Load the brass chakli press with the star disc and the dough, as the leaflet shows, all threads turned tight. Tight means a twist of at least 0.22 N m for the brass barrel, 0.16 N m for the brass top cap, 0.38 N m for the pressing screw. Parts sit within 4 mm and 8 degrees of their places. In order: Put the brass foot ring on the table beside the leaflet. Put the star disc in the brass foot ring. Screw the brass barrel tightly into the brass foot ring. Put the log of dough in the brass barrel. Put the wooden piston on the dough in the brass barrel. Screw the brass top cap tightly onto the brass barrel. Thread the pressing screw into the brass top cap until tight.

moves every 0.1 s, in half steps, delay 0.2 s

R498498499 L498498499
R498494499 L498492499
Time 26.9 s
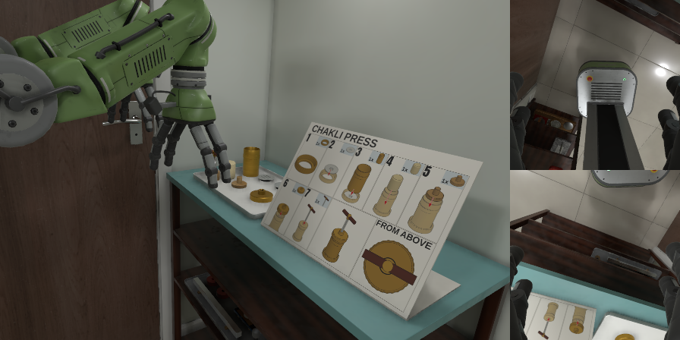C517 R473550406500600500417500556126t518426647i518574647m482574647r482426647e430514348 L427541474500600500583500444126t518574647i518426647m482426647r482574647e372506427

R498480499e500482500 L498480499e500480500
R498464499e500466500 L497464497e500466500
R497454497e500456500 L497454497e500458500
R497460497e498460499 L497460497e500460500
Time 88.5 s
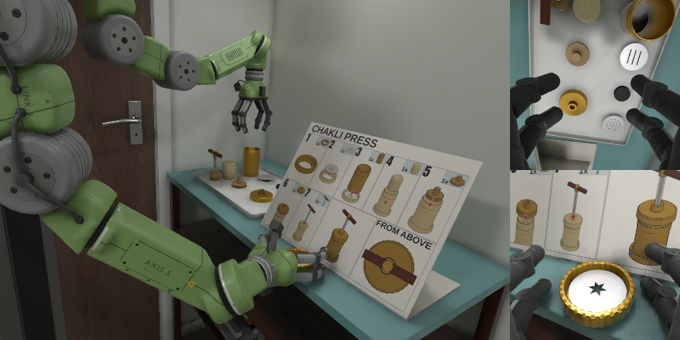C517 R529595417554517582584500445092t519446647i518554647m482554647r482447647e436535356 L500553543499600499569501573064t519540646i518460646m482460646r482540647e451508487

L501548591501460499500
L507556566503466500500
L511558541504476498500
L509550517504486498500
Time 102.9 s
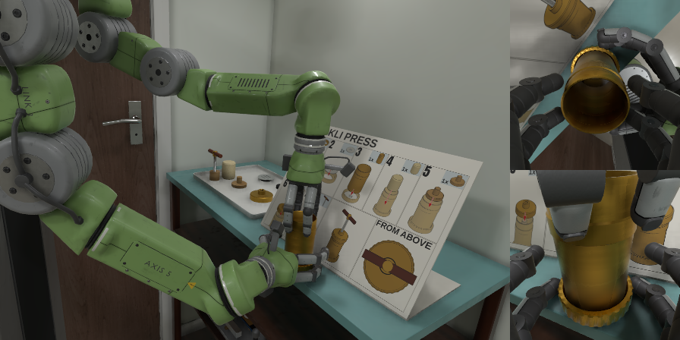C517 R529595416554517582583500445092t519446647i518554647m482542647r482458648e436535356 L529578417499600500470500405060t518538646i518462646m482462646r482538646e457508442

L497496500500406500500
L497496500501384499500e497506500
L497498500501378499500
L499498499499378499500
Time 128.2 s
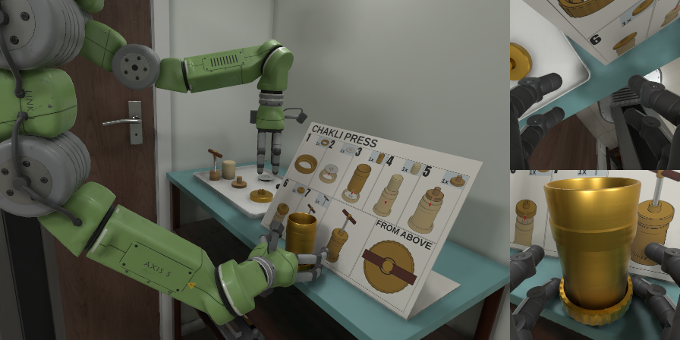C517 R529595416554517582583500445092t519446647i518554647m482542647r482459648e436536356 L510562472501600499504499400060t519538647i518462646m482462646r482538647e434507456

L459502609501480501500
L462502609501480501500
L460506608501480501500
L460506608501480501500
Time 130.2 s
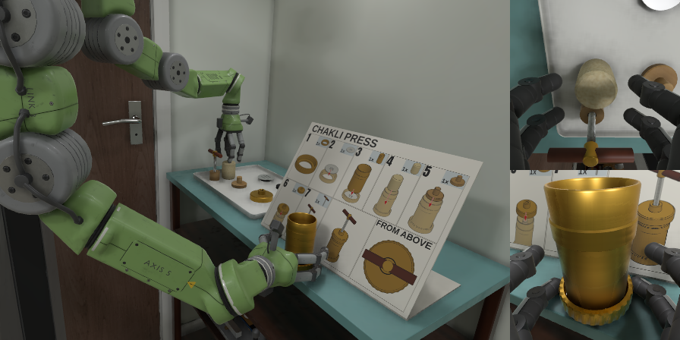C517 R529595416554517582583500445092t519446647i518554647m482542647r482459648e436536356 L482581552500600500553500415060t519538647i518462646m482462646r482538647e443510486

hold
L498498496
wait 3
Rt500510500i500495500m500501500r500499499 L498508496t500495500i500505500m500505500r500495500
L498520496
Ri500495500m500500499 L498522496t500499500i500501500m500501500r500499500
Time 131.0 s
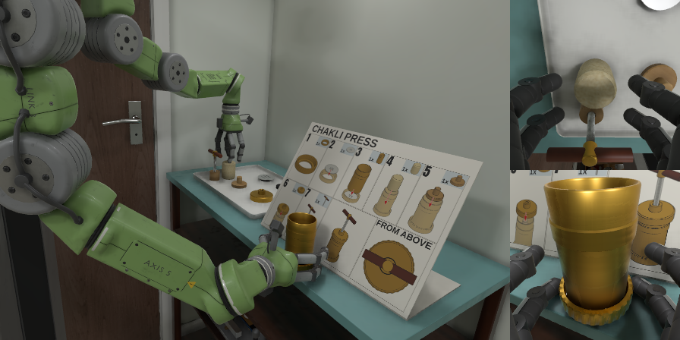C517 R529595416554517582583500445089t519448647i518553647m482543647r482458648e436536356 L482582552500600500553500415058t519537647i518463646m482462646r482537647e443510486

Rt500503499i500495500m500501499r500500499 L499520499t500494499i500509499m500509499r500490498
Rt500503500i500495500 L499516499t500499500i500502500m500502500r500499500
Rt500504500i500495500 L499514499t500495499i500506499m500506499r500493499
Rt500505500i500495500 L500508497t500502501i500498501m500498501r500503501
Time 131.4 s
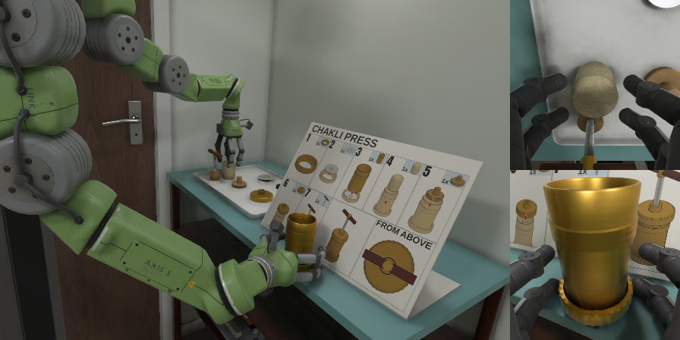C517 R529595417554517582583500445074t519456646i518547647m482545646r482456646e436536356 L482587551500600500553500415046t519531646i518469646m482469646r482530646e443512486

Rt500505500i500495500 Lt500502500r500503500
Rt500505500i500495500
Rt500505500i500495500 Lt500501500
Rt500505500i500495500
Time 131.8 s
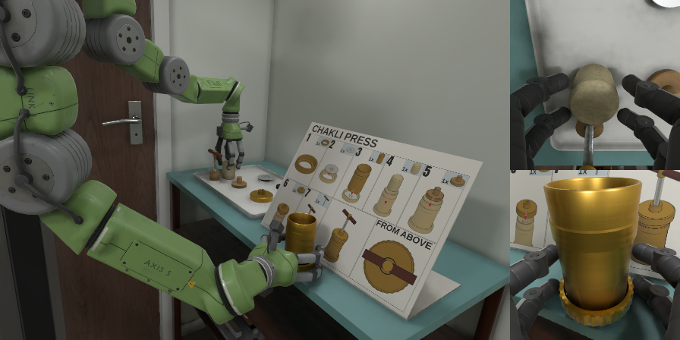C517 R529595417554517582583500445063t519462647i518541647m482545646r482456646e436536356 L482588551500600500553500415049t519533646i518468647m482468647r482532647e443512486

Rt499500500i500495500
Rt500499500i500495500
Rt500509498i500488498m500486499r500513499 Lt500497500i500504500m500503500r500497500
Rt500524494i500470492m500467494r500533494 Lt500495500i500506500m500505500r500495500
Rt500535488i500455482m500452485r500548484 Lt500495500m500505500
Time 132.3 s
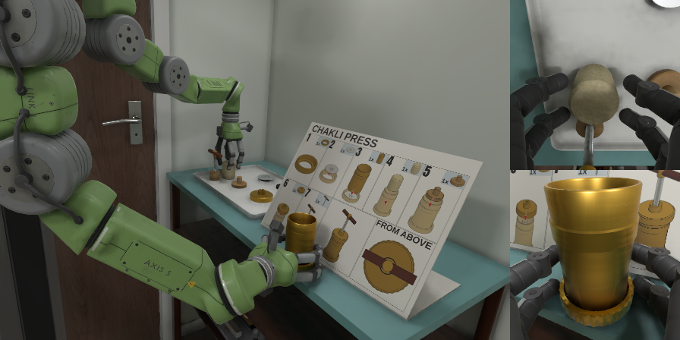C517 R529595416554517582583500445056t518464647i518536647m482543646r482458646e436536356 L482588551500600500553500415048t519532647i518468647m482468647r482533646e443512486

Rt500536486i500453479m500450482r500550481 Lt500495500i500506500m500506500r500495500
Rt500534486i500452479r500548482 Lt500495500i500506500m500506500r500495500
Rm500449482 Lt500495500i500506500m500506500r500495500
Rt500533487 Lt500495500i500506500m500506500r500495500
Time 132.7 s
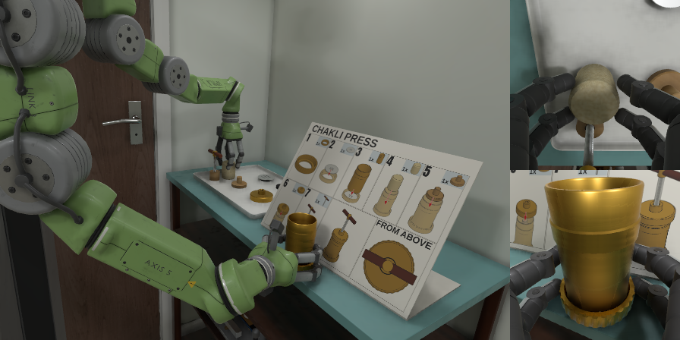C517 R529595417554518582583500445052t518468646i518536646m482543646r482461646e436536356 L482588552500600500553500415034t519526647i518475647m482475647r482527646e443512486

Lt500499500i500503499m500502499r500498500
L497498497t500497499i500506498m500506498r500495499
hold
Lr500495498
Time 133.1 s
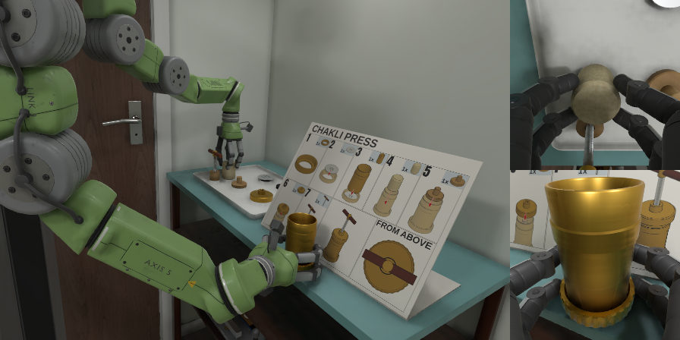C517 R529595417554518582584500445052t518468646i518536646m482543646r482461646e436536356 L482588551500600500553500415030t519524647i518478647m482477647r482525647e443512486

Lt500497499m500504499
L500494497
L500486497
L500474497
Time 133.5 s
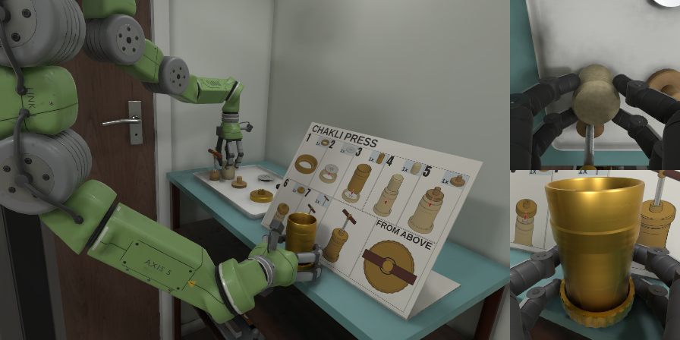C517 R529595417554518582584500445052t518468646i518536646m482543646r482461646e436536356 L482588551500600500553500415028t519523646i518479647m482478646r482524646e443512486

L498458493
L502442486
L510430466
L519424444
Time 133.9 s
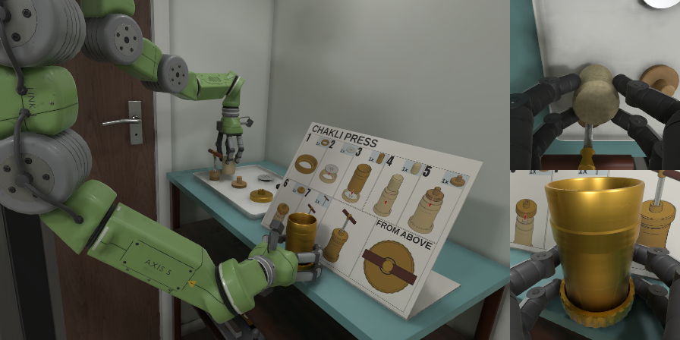C517 R529595417554518582583500445052t518468646i518536646m482543646r482461646e436536356 L482581550500600500553500415028t519523646i518479647m482478646r482524646e442510484

L524428424
L529438410
L532450401
L534458398
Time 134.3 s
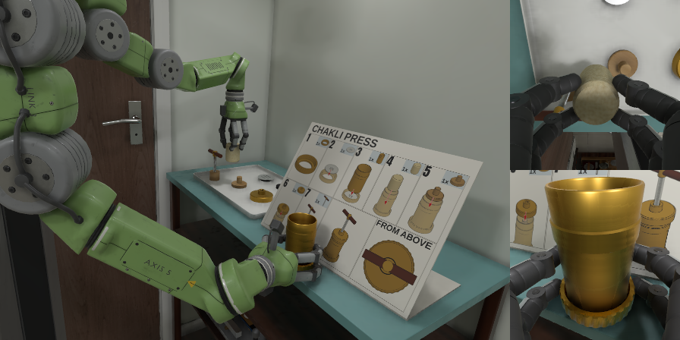C517 R529595417554518582583500445052t518468646i518536646m482543646r482461646e436536356 L487566536500600501553501415027t519523646i518480646m482478646r482523646e440508475

L536464397
L535468394
L537472392
L537476392
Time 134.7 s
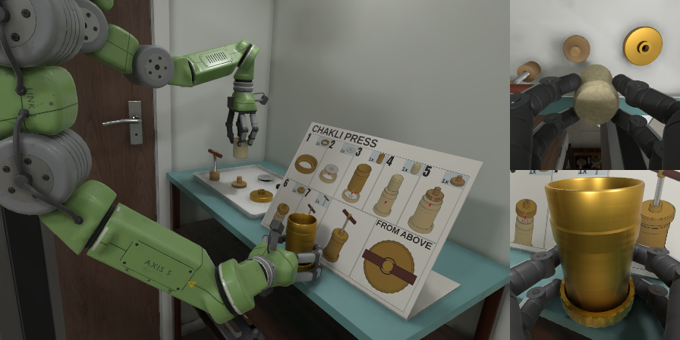C517 R529595417554518582583500445052t518468646i518536646m482543646r482461646e436536356 L495558515500600501553501415027t519523646i518480646m482478646r482523646e436506465

L535480391
L535482391
L535484391
L535486391
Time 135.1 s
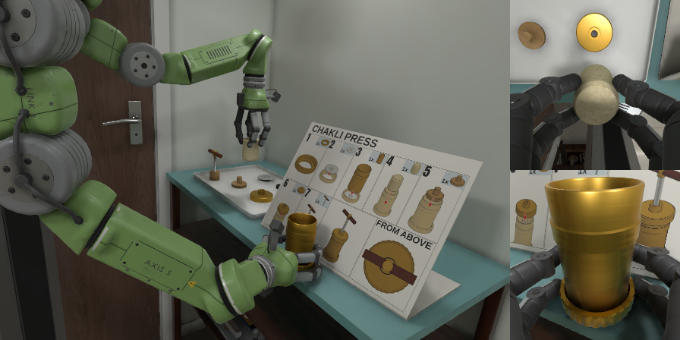C517 R529595417554518582583500445052t518468646i518536646m482543646r482461646e436536356 L503554493500600501553501415027t519523646i518480646m482478646r482523646e435506459

L535488391
L537490392
L535492391
L535494391
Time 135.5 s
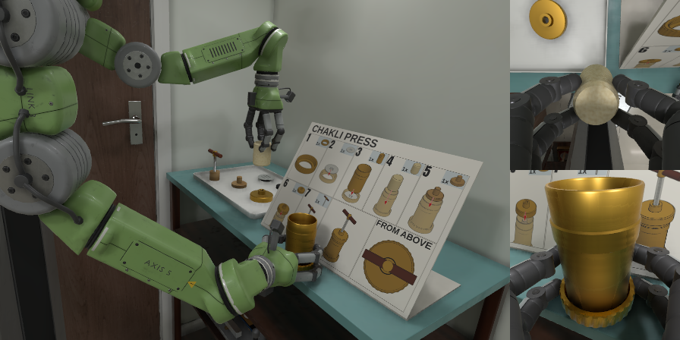C517 R529595417554518582583500445052t518468646i518536646m482543646r482461646e436536356 L511552470500600501553501415027t519523646i518480646m482478646r482523646e437506456

L535496391
L537498392
L535502391
L535504391
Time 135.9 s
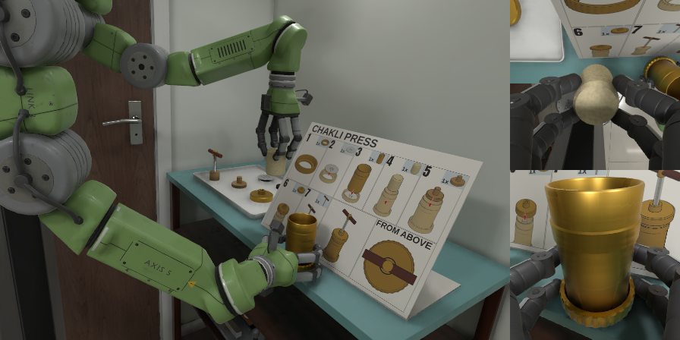C517 R529595416554518582583500445052t518468646i518536646m482543646r482461646e436536356 L518551448500600501553501415027t519523646i518480646m482478646r482523646e444506452

L536508394
L534512401
L529518415
L522522435
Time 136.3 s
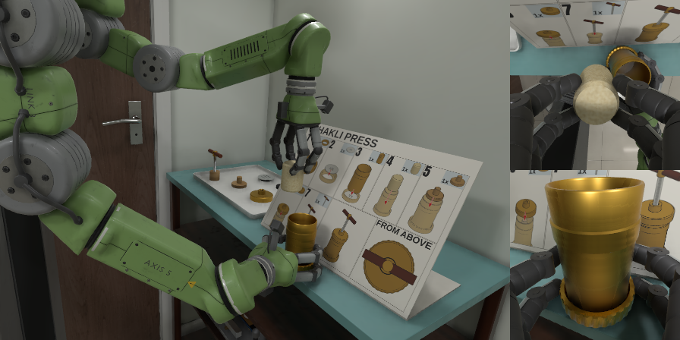C517 R529595416554518582583500445052t518468646i518536646m482543646r482461646e436536356 L526553426500600501553501415027t519523646i518480646m482478646r482523646e454507445

L511524461
L504524484
L500514497
hold
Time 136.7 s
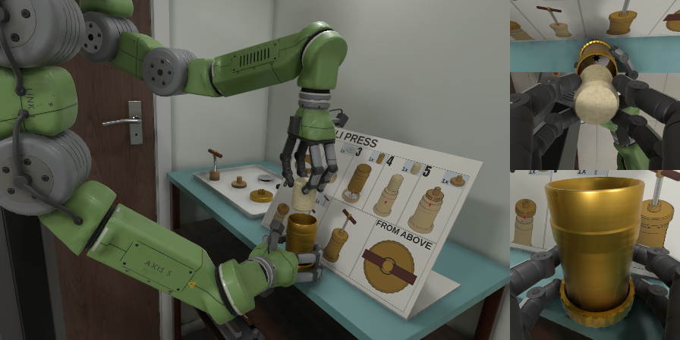C517 R529595416554518582583500445052t518468646i518536646m482543646r482461646e436536356 L529558416500600501553501415027t519523646i518480646m482478646r482523646e458509441

hold
hold
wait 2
L497500503t500497499i500502499r500498500
hold
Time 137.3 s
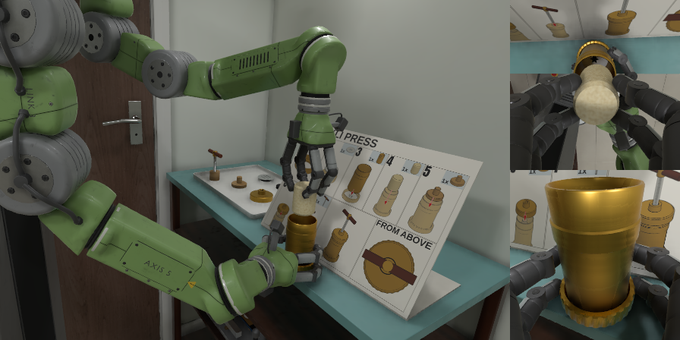C517 R529595416554518582583500445052t518468646i518536646m482543646r482461646e436536356 L529559416500600500553500415027t519523646i518480646m482478646r482523646e458509442

hold
hold
L499510501
L499524501
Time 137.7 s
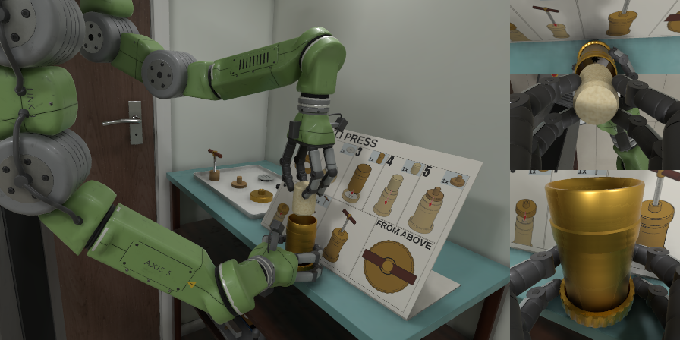C517 R529595416554518582583500445052t518468646i518536646m482543646r482461646e436536356 L529559417500600500553500415027t519522646i518479646m482479646r482524646e457509442

L497534500
L499538499
L500538500
L499532501
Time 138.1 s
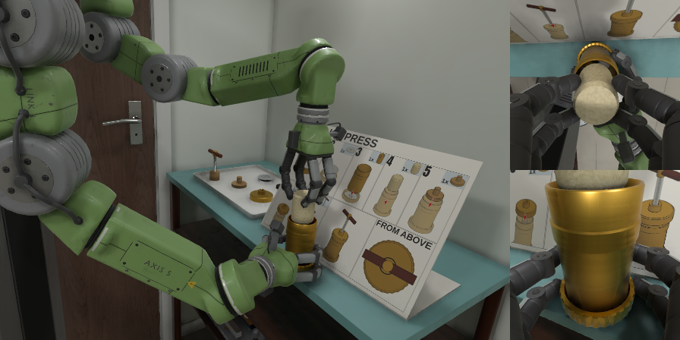C517 R529595416554518582583500445052t518468646i518536646m482543646r482461646e436536356 L529566417500600500553500415027t519522646i518479646m482479646r482524646e457512442

L497526500
L497520500
L497510500
hold
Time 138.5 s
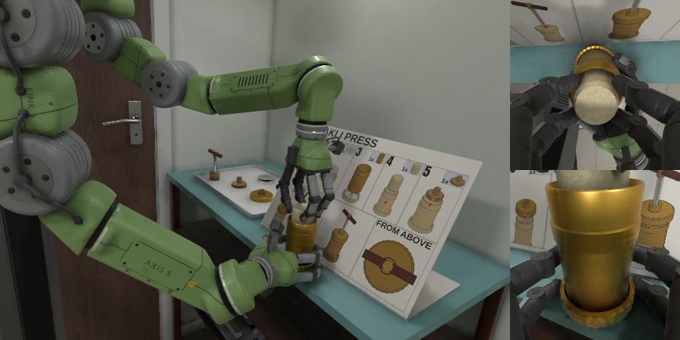C517 R529595416554518582583500445052t518468646i518536646m482543646r482461646e436536356 L530572417500600500553500415027t519522646i518479646m482479646r482524646e457514442

hold
Lt500498499
Lt500499500i500501500m500501500r500499500
Lt500501500i500499500m500499500r500501500
Lt500502500i500498500m500498500r500502500
Lt500502500i500498500m500498500r500502500
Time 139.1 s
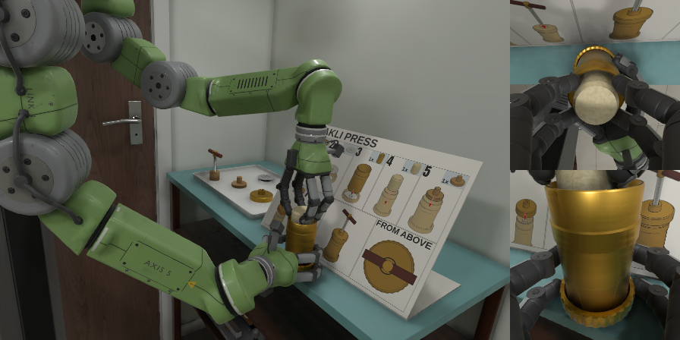C517 R529595416554518582583500445052t518468646i518536646m482543646r482461646e436536356 L529573417500600500553500415027t519523646i518479646m482478646r482524646e457515442

Lt500504500i500494500m500495500r500504500
Lt500507500i500491500m500491500r500507500
Lt500507500i500492500
hold
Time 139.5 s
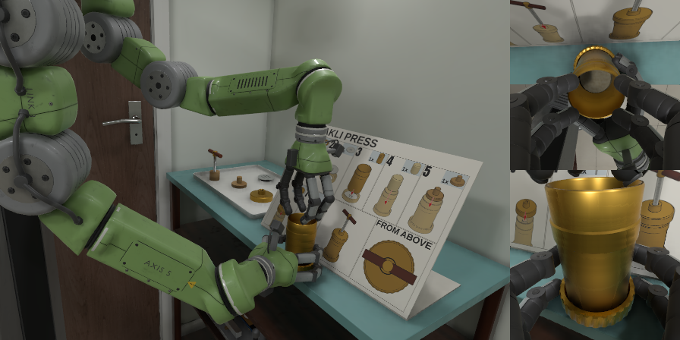C517 R529595416554518582584500445052t518468646i518536646m482543646r482461646e436536356 L529573417500600500553500415035t519526646i518475646m482475647r482527646e457515442

hold
L499496499i500499500
L499482499
L496466504
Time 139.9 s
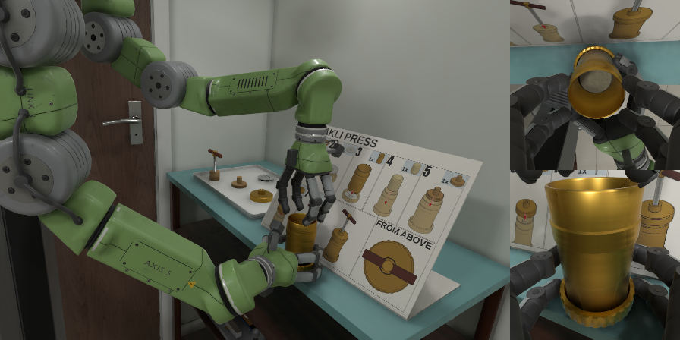C517 R529595416554518582583500445052t518468646i518536646m482543646r482461646e436536356 L530572417500600500553500415047t519532646i518469646m482468647r482532646e457514442

L488456527
L481452553
L471464579499498501500
L464480598499496501500
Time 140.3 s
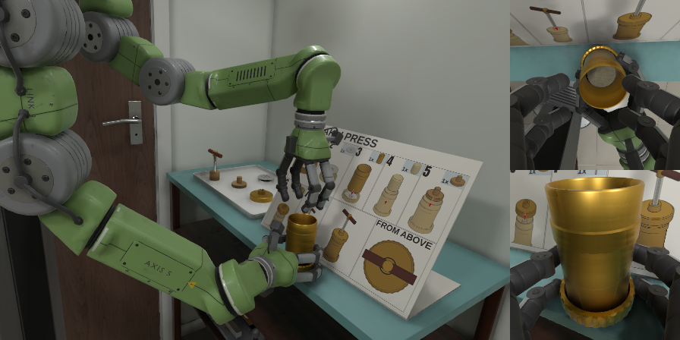C517 R529595416554518582584500445052t518468646i518536646m482543646r482461646e436536356 L528564422501600500553500415047t519532646i518469646m482468647r482532646e454512444

Rt500532488i499452479m499449482r499547483 L463492608501488501500
L462496609501478501500
L463500608501472501500
L462502606501468501500
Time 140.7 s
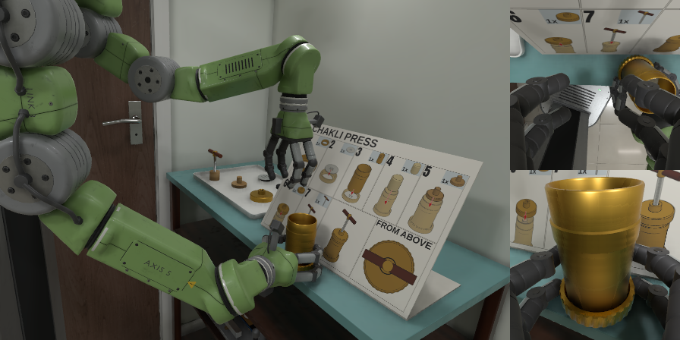C517 R529595416554518582584500445052t518468646i518536646m482543646r482461646e436536356 L521561444500600499560499420047t519532646i518469646m482468647r482532646e445513452

L460506608501466501500
L462508606501466501500
L463512608503466500500
L463514608503464500500
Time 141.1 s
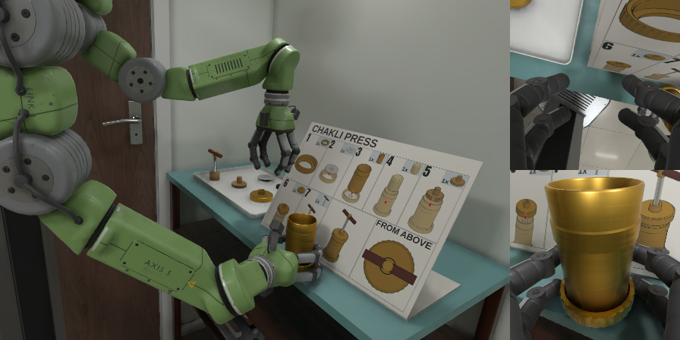C517 R529595416554518582584500445052t518468646i518536646m482543646r482461646e436536356 L513562466500600499577499436047t519532646i518469646m482468647r482532646e438514456

L462516606501464501500
L463518605501466501500
L463522605501466501500
L463524605503466500500
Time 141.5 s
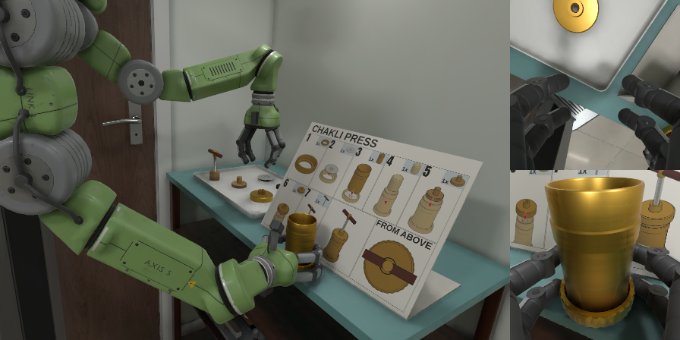C517 R529595416554518582584500445052t518468646i518536646m482542646r482461646e436536356 L506566489500600499591499458047t519532646i518469646m482468647r482532646e436515459

L463528605503466500500
L464532600501466501500
L466540596501466501500
L467548589503468500500
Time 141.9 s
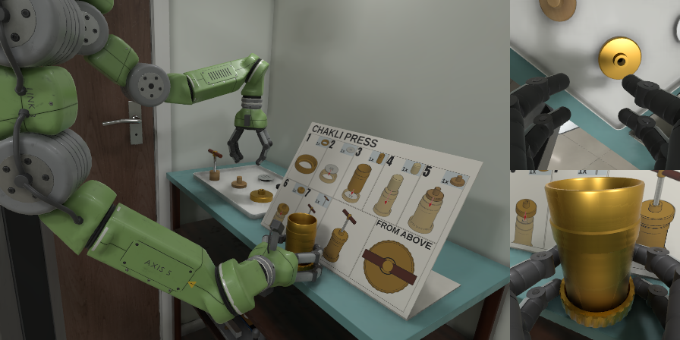C517 R529595416554518582584500445052t518468646i518536646m482543646r482461646e436536356 L498572511500600499598500482047t519532646i518469646m482468647r482532646e437517464

L473554570503474500500
L482556546503480500500
L492548523503486500500
L496536507
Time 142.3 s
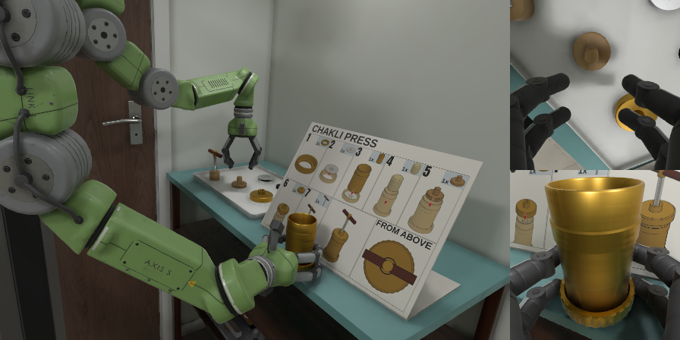C517 R529595417554518582583500445052t518468646i518536646m482543646r482461646e436536356 L493583526500600499600500501047t519532646i518469646m482468647r482532646e440520470

L499518499
hold
L499498499
hold
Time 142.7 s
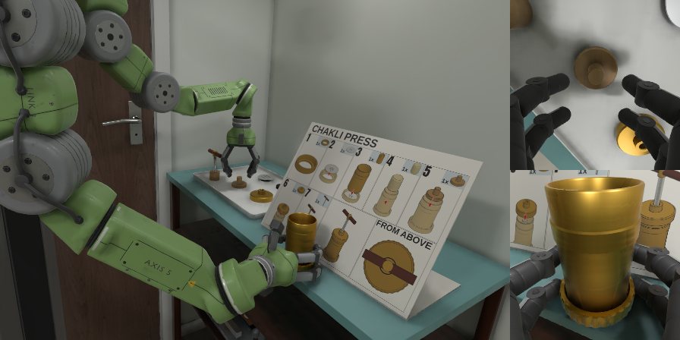C517 R529595417554518582584500445052t518468646i518536646m482543646r482461646e436536356 L493588527500600500600500504047t519532646i518469646m482468647r482532646e440521471

hold
hold
L500498497
hold
L498498496
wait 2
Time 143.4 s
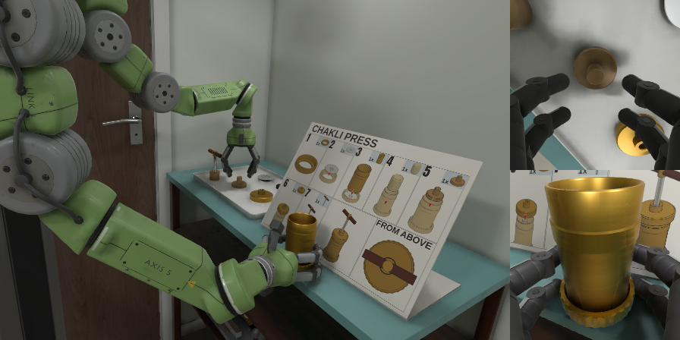C517 R529595417554518582583500445052t518468646i518536646m482542646r482461646e436536356 L493588527500600500600500504047t519532646i518469646m482468647r482532646e440521471

Ri499452479m499449482r499547483
Ri499452479m499449482r499547483 L500504497t500496500i500505500m500505500r500495500
Ri499452479m499449482r499547483 L500512497
Ri499452479m499449482r499547483 L499518499t500496500m500505500
Ri499452479m499450482r499547483 L499518499t500496500i500505500m500505500r500495500
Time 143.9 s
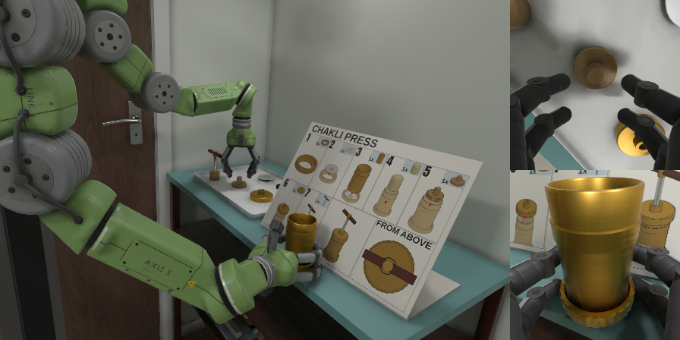C517 R529595417554518582583500445052t518468646i518536646m482542646r482461646e436536356 L493589527500600500600500504041t519529646i518472646m482471647r482529646e440522471

Rt500532489i499452479m499450482r499547483 L499516499t500496500m500505500
Ri499452479m499449482r499547483 L497516497t500496500r500496500
Ri499452479m499449482r499547483 L499510499i500505499m500505499r500495499
Ri499452479m499450482r499547483 Li500501500m500501500r500499500
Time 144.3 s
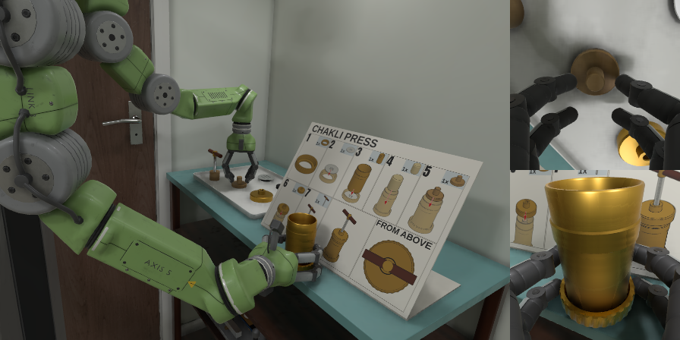C517 R529595417554518582583500445052t518468646i518536646m482542646r482461646e436536356 L493593527500600500600500504032t519524646i518476646m482477647r482524646e440523471

Ri499452479m499450482r499547483 Lt500498499i500503499m500504499r500497499
Ri499452479m499450482r499547483 Lt500500501i500499501m500499501r500501501
Ri499452479m499450482r499547483 Lt500500501
Ri499452479m499450482r499547483 Lt500497501i500503501m500504501r500497501
Ri499452479m499450482r499547483 L497500497t500495500i500505500m500505500r500495500
Ri499452479m499450482r499547483 Lt500494500i500506500m500506500r500494500
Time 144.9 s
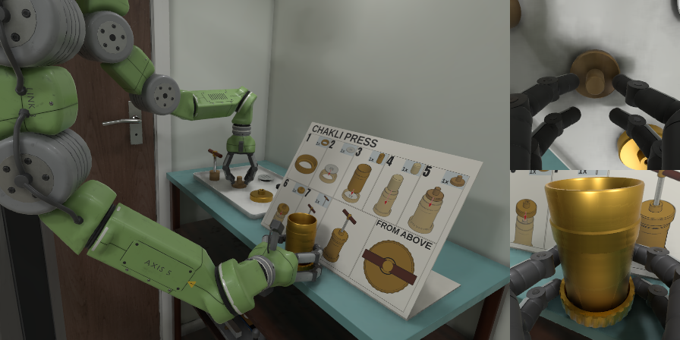C517 R529595417554518582583500445052t518468646i518536646m482542646r482461646e436536356 L493594527500600500600500504028t519522647i518478647m482479647r482522647e440523471

Ri499452479m499450482r499547483 Lt500494500i500506500m500506500r500495500
Ri499452479m499450482r499547483 Lt500495500i500505500m500506500r500495500
Ri499452479m499450482r499547483 Lt500494500i500506500m500506500r500495500
Ri499452479m499450482r499547483 Lt500500499i500501500m500506500r500495500
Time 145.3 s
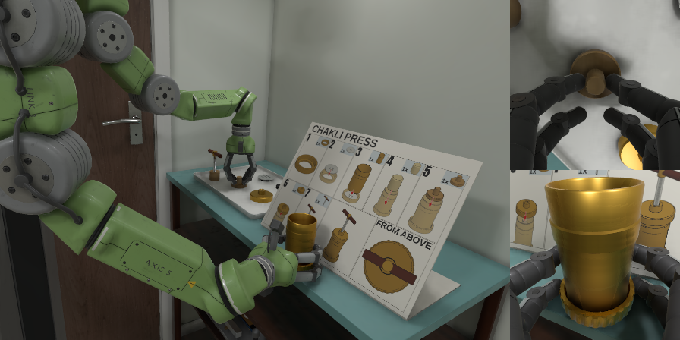C517 R529595417554518582583500445052t518468646i518536646m482542646r482461646e436536356 L492594527500600500600500504015t519516647i518484647m482486647r482516647e440523471

Ri499452479m499450482r499547483 Lm500506500r500495500
Ri499452479m499450482r499547483 Li500501499m500506500r500494500
Ri499452479m499450482r499547483 Lr500494500
Ri499452479m499450482r499547483 Lr500494500
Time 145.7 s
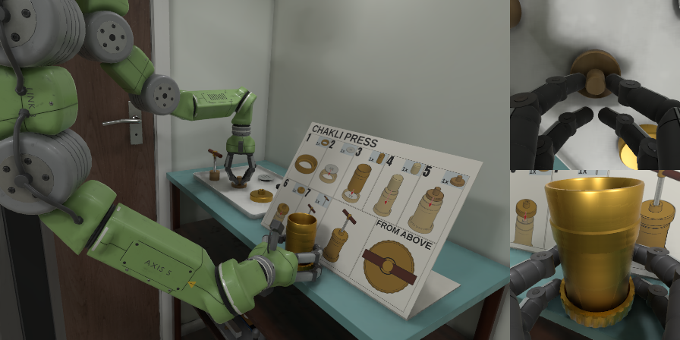C517 R529595417554518582583500445052t518468646i518536646m482542646r482461646e436536356 L492594527500600500600500504016t519516647i518484647m482493647r482510647e440523471

Ri499452479m499450482r499547483 Lt500496499i500508497m500506497r500495497
Ri499452479m499450482r499547483 Lt500492497i500514495m500513493r500489494
Ri499452479m499450482r499547483 Lt500492497
Ri499452479m499450482r499547483 Lt500492497m500512494
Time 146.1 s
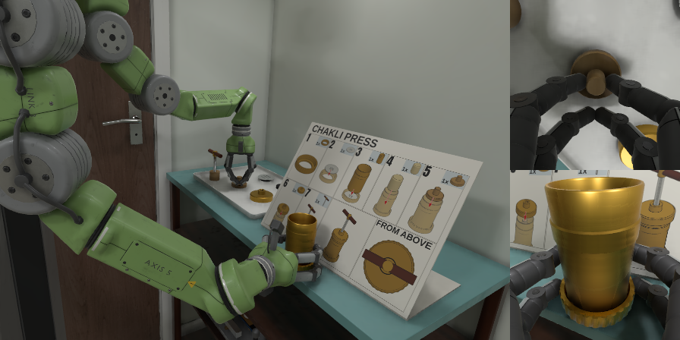C517 R529595417554518582583500445052t518468646i518536646m482542646r482461646e436536356 L492594527500600500600500504014t519516646i518486647m482495647r482507646e440523471

Ri499452479m499450482r499547483 Lt500491496i500512495m500512494r500489494
Ri499452479m499450482r499547483 Li500513495m500513494
Ri499452479m499450482r499547483
Ri499452479m499450482r499547483 Lt500491497r500488495
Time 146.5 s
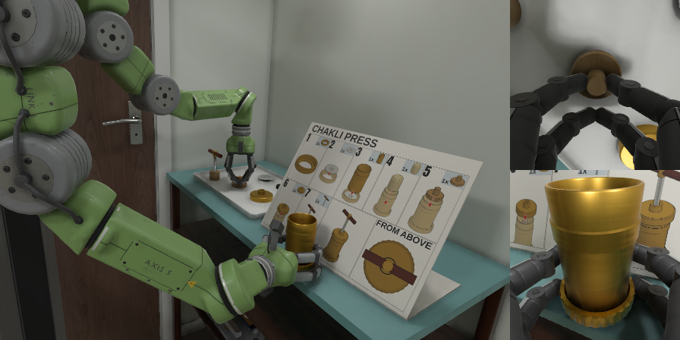C517 R529595417554518582583500445052t518468646i518536646m482542646r482461646e436536356 L492594527500600500600500504013t519515646i518486646m482496646r482507646e440523471

Ri499452479m499450482r499547483 Li500514495
Ri499452479m499450482r499547483 Lm500514493r500487494
Ri499452479m499450482r499547483 Lt500490496i500514494
Ri499452479m499450482r499547483 L500492497i500515494
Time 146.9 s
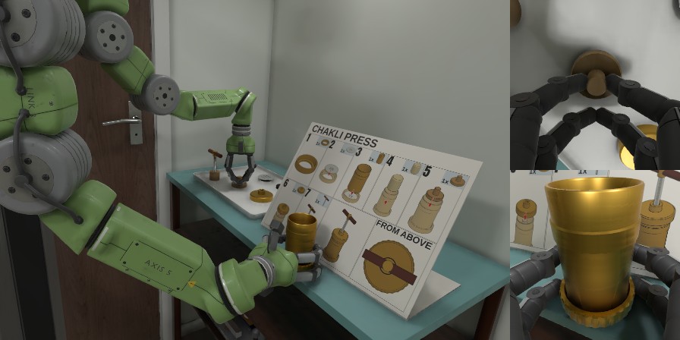C517 R529595417554518582583500445052t518468646i518536646m482542646r482461646e436536356 L492594527500600500600500504013t519515646i518487647m482496646r482507646e440523471

Ri499452479m499450482r499547483 L500482497500498500500t500489496r500486493
Ri499452479m499450482r499547483 L501468496500496500500m500515493
Ri499452479m499450482r499547483 L501454490500492500500m500515492
Ri499452479m499450482r499547483 L507444474500482500500i500516493r500485493
Ri499452479m499450482r499547483 L516438450500470500500i500517493m500516492
